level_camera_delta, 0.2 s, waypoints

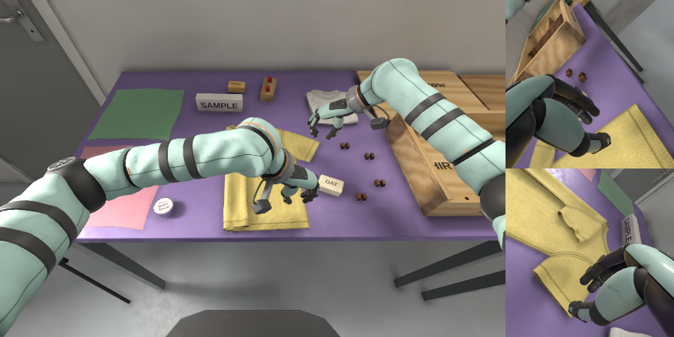R 188 451 444, 1 100 0, -94 0 34, 22, tips 13 22 104, 18 57 105, 3 57 105. L 96 443 242, 0 100 1, -98 0 -19, 22, tips 13 -22 104, 18 -57 105, 3 -57 106. Base. Head 0 45. Camera 515, 0 81 59, 100 0 0

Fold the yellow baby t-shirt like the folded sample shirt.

R475542504500500501500t500499501i500500500m500500500 L514550478499518500499t500500500i500500500m500500500 B500500500 E500500
